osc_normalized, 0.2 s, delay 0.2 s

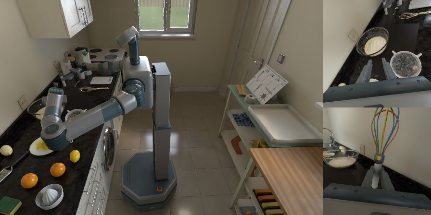R 749 -585 137, 76 63 -18, 62 -78 -8, 24. L 628 -3 209, 42 -57 -71, -90 -38 -22, 38. Base. Camera 71 1130 950, -14 -80 -58, -99 16 2

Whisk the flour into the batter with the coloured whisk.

[-0.046, 0.177, 0.102, 0.306, 0.307, -0.048, 0.78, 0.000, 0.000, 0.000, 0.000, 0.000, 0.000, 0.41, 0.000, 0.000, 0.000]
